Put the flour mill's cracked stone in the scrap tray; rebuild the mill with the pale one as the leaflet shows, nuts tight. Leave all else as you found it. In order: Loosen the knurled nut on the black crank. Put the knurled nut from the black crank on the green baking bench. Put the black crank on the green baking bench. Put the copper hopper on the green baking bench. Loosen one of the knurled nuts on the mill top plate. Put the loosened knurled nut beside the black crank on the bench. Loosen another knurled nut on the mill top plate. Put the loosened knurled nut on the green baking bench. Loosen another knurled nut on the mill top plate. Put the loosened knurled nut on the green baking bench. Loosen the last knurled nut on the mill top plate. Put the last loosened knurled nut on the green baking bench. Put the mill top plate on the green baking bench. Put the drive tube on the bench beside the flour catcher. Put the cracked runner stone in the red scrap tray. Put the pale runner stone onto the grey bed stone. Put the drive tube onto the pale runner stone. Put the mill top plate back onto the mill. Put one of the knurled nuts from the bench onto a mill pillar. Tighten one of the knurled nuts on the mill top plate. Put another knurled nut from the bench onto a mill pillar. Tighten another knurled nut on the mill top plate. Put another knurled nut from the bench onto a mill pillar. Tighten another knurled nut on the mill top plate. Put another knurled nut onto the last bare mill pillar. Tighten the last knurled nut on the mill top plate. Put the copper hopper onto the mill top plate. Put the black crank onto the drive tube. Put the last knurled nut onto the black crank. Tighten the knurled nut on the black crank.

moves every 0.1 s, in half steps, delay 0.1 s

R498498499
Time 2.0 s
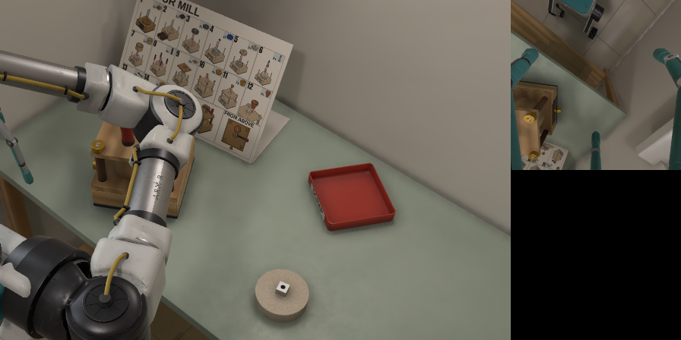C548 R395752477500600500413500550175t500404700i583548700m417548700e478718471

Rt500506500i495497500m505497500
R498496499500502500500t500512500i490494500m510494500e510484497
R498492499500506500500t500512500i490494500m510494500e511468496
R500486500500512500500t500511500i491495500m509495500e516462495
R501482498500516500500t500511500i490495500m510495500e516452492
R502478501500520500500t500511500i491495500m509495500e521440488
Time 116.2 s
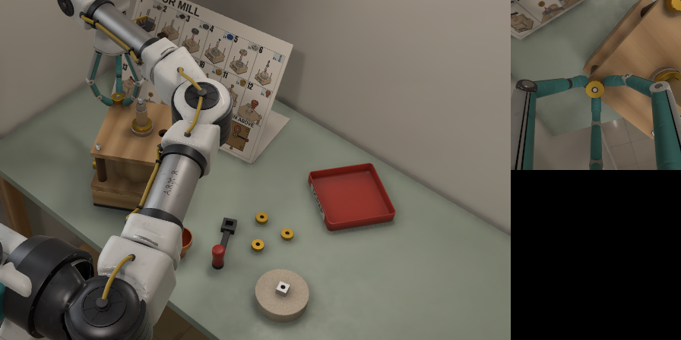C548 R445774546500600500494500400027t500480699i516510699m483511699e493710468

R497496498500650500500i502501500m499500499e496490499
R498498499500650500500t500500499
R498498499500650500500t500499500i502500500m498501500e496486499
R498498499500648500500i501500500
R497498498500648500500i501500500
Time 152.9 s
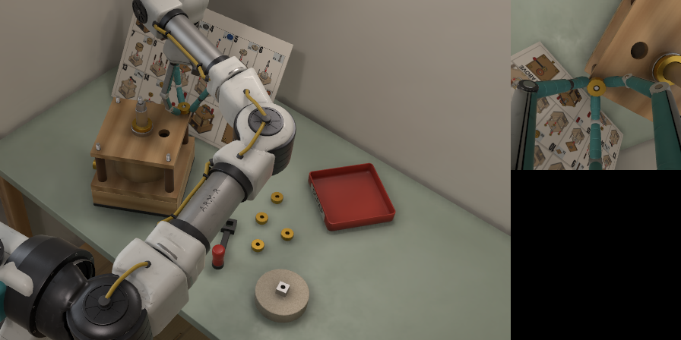C548 R481774541499600500400499503022t500483698i515511699m485508699e518712456

R499494494501352498500i486485494m518495494
R501494496501350498500e498502503
R501492496500350500500
R501492496500350500500
R502492497500350500500
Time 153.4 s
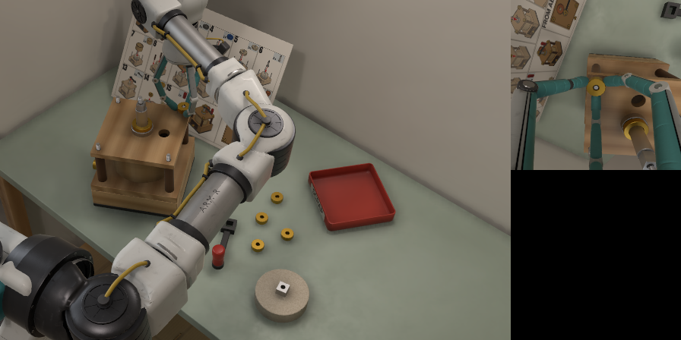C548 R480774541500600500454500411022t500482698i515510699m486509699e518713456

R502492497501360498500e498502503
R501492498501400498500
hold
hold
hold
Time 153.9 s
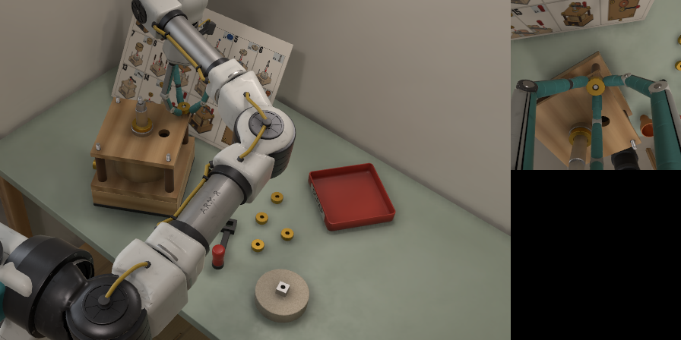C548 R481774540500600500538500408022t500481698i516509699m488509699e518714457

Ri486486493m514493494
hold
R497498498500500500500
hold
hold
Rm512493495
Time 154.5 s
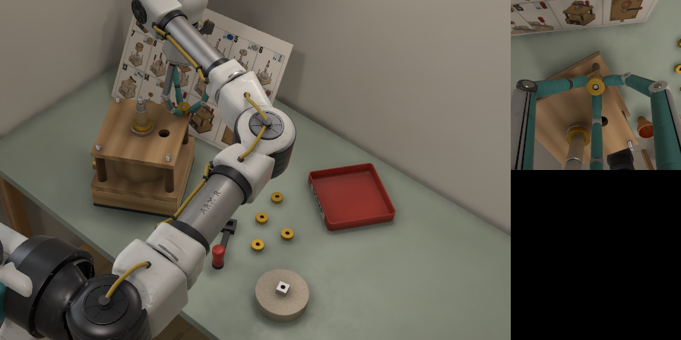C548 R481774540499600500540500409022t500481699i516509699m488509698e518714457

Rt500511497i487488494m511493496
R500494500t500505499i494495498m505497499
R502492501501500498500t500499500i501500500m500501500
R502494501501532498500i501500500m500501500
R502494501501576498500t500499500i502501500m499501499
R498498499500614500500t500498500i502501500e498500503
R497500500500632500500t500497500i503502500m499499499
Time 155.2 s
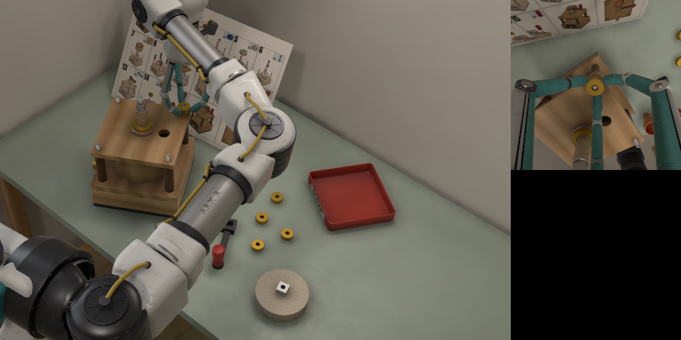C548 R481773540500600500524500403027t500479699i517509699m485512699e518714457

R497500500500638500500t500498500e496494502
R496500499500638500500t500501500
R497498498500638500500
R497500498500640500500e498498503
R498500499500640500500
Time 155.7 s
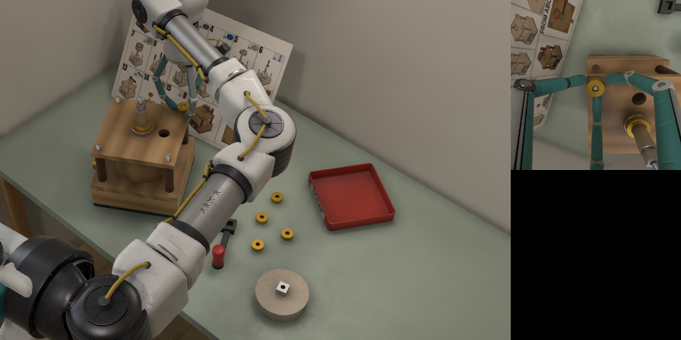C548 R481773540500600500431500428031t500478699i520511699m484512698e518713456

R497500500500640500500e496492502
R498498499500638500500
R498498499500638500500t500499501m497498501
R497498498500606500500t500503501i496499501m497499501e497492500
R498498499500562500500m498500501
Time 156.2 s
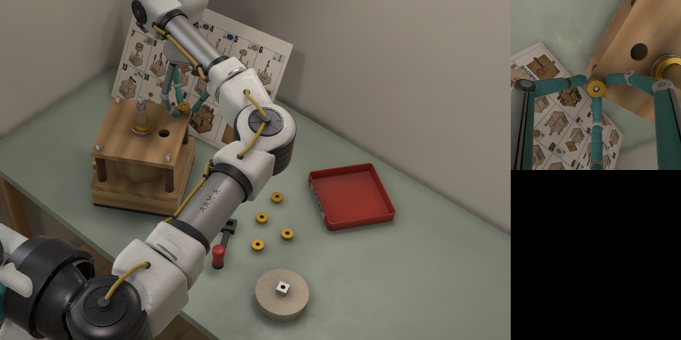C548 R481774541500600500403500524031t500478699i520511699m483511699e518712456

R496496499500492500500t500505500i496498500
R496496499500430500500t500503499i496498498m504498499
R497496500500386500500t500508497i490494496m511494497
R498496499500368500500t500511496i487492495m514492495e499506502
R498494499500362500500m512493496
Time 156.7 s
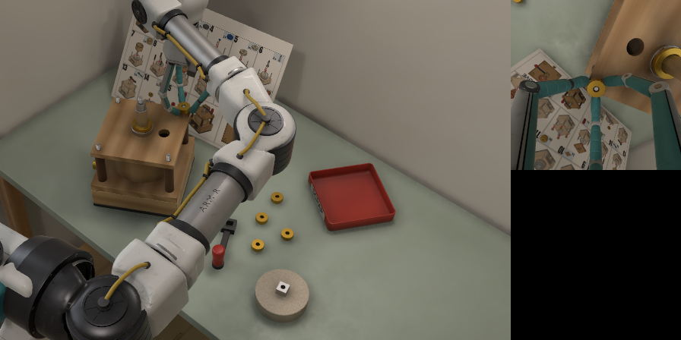C548 R481774541500600500401500515024t500483699i515510699m483509699e518712456

R497496498500362500500t500511497i487491495m513492495
R497496498500362500500t500512497i485490495m515491495
R496496499501360498500t500513496i484489494m516490494e498506503
R497496498501360498500i485489494
R497496498501360498500
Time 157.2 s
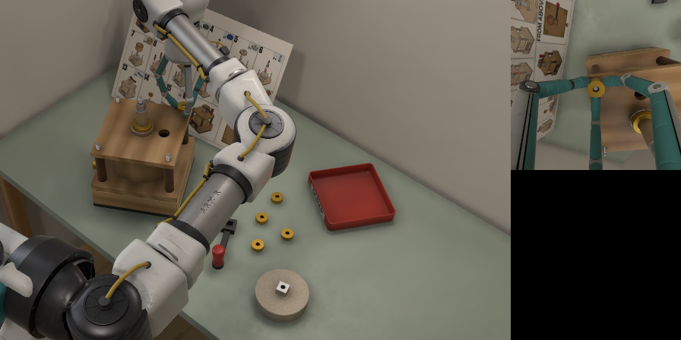C548 R481773541499600500436500423022t500484699i515509699m484509699e518713457

R497496498500362500500m516491494e496504502
R497496498500362500500
R497496498500394500500
R497498498500440500500
R498498499
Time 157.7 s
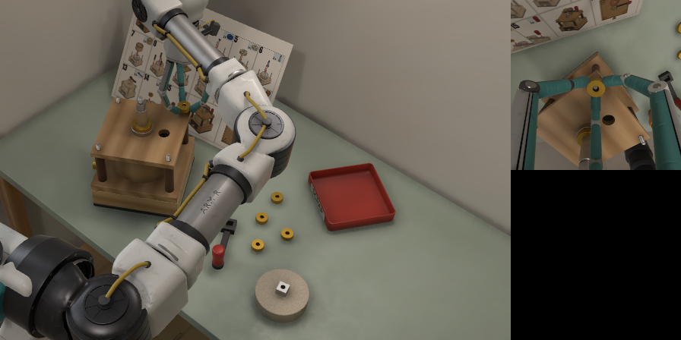C548 R481773541500600500530500405022t500483699i515508699m485509699e518714457

hold
hold
hold
R500478497500518500500t500509498i490494497m509494497
R502458494500540500500m509493497
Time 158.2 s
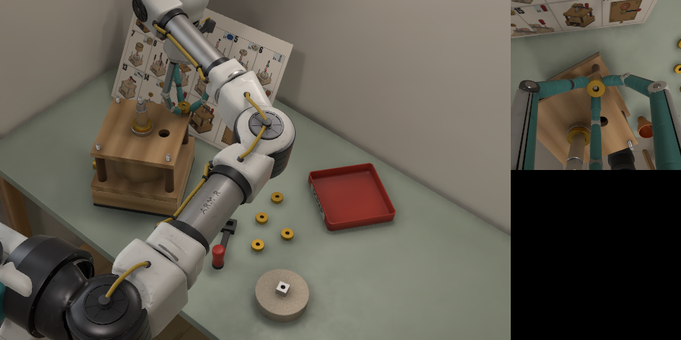C548 R481773541500600500539500408022t500483699i515508699m485509699e518714457

R525446476501570498500t500511496i489493496m510493496e522472484
R551452456500596497500t500513495i487492495m513492495e548474463
R579482434498618499500t500510497i490493497m510494497e576490442
R594510421499630502500t500510497i488491495m512492495e592504424
R598540416499638502500t500512497i486490495m514491495e595522416
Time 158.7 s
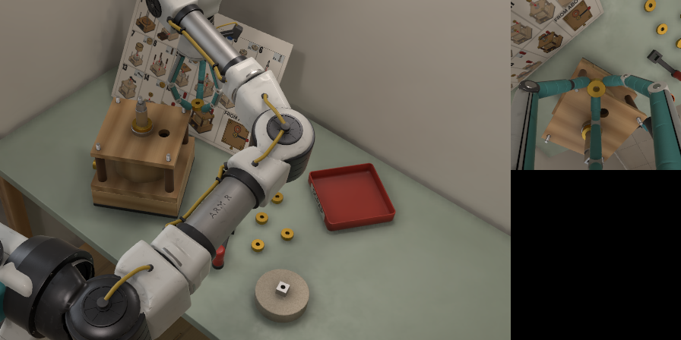C548 R491765533500600500477500403022t500483699i515509699m484509699e525710451

R596562419500640500500t500513496i484489493m516490494e587534418
R583586430498642499500m515490494e573542422
R569602442498640499500e559548432
R549618454499640502500e543556450
R534628468499640502500e530564460
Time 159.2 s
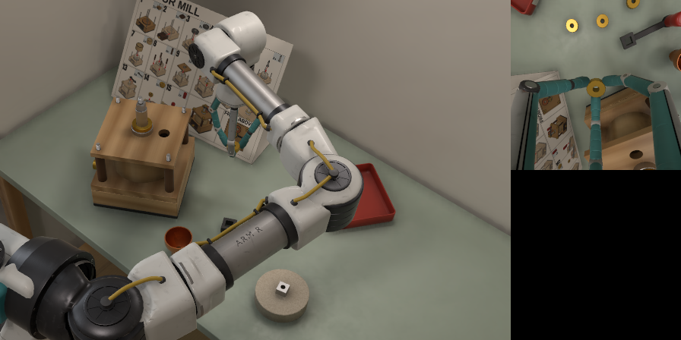C548 R510782517500600500404500471022t500483699i515508699m484509699e543716433

R520630480497634500500e516566475
R508624489498624499500e506564489
R501608496498608499500e500558497
R498590496501590498500e498550499
R498564499501568498500
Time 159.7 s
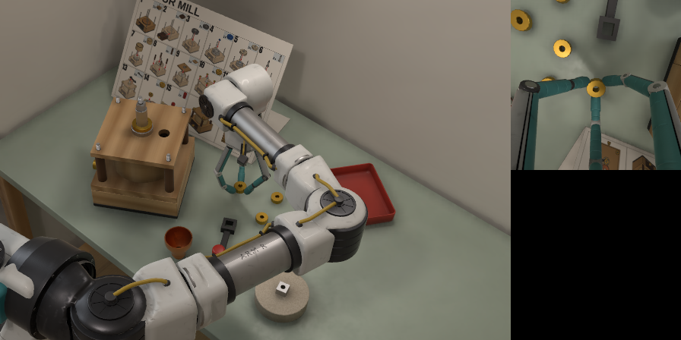C548 R514809514500600499420500560022t500483699i515508699m484509699e547729428

R498544499501548498500
R498524499500526500500t500511496i487491495m512491495
Rt500509497i490493496m510492496
hold
hold
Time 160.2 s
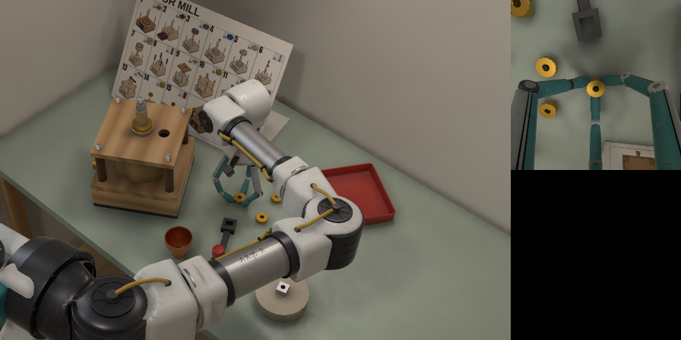C548 R514817514500600500439500579022t500483699i515508699m484508699e546735428

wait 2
Rt500505499i495496499m505496499
Rt500499500i500500501m501500500
Ri501500500m499500500
R496500499500502500500t500499500i501501500m499501500
Rt500499500i502501500m498501500
Rt500499500i502501500
Rt500499500
Ri502501500
R498486499t500494500i506504500m495503500
